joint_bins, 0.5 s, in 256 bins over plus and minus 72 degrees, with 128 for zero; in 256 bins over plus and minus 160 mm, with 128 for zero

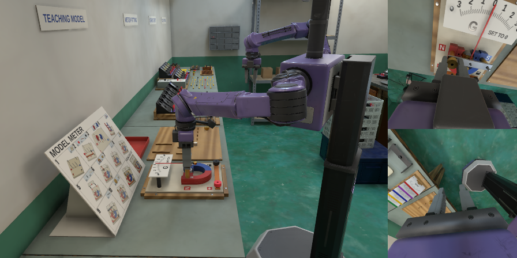R joints 157 51 34 119 -28 -93 -31, 420 -245 244, 0 0 -100, -97 -22 0, 35. L joints 75 113 96 122 -59 -97 73, 317 502 102, 0 0 -100, 58 -82 0, 25. Torso joints 729. Base. Camera -219 1217 558, 54 -77 -35, -82 -57 -2

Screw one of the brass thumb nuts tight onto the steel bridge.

128 128 128 128 128 128 128 94 140 127 119 128 128 122 35 1 128 128 128 128
